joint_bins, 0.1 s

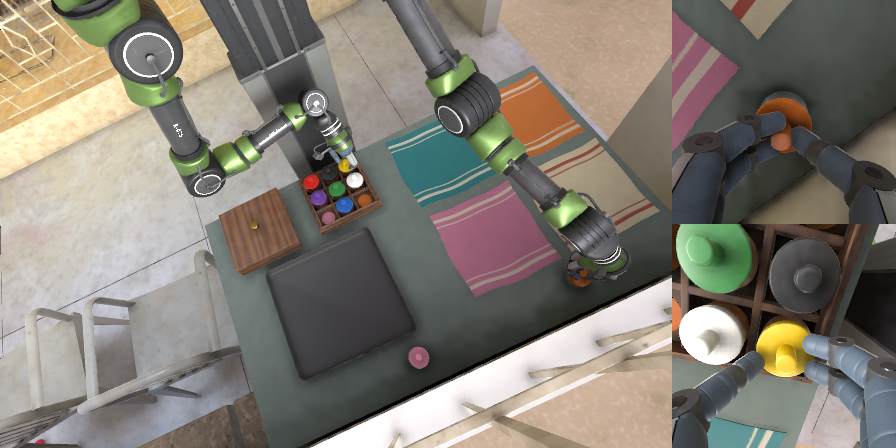R joints -99 -20 115 -40 -88 -100, 113 46 61, 0 0 -100, -95 -30 0, 30, tips 0 -24 146, 12 23 146, -12 23 147. L joints 16 38 39 -23 -42 -144, 702 426 54, 1 0 -100, 77 64 1, 4, tips 0 12 145, 12 -7 146, -12 -10 147. Torso joints 720. Base. Camera 771 -46 1081, -43 -2 -90, 40 90 -20

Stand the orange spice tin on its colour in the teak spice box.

128 128 131 128 126 126 61 128 128 128 128 128 128 128 128 128 128 128 128 128 128 128 0 128 128 128 128 128 128 128 128 128 128 128 128 128
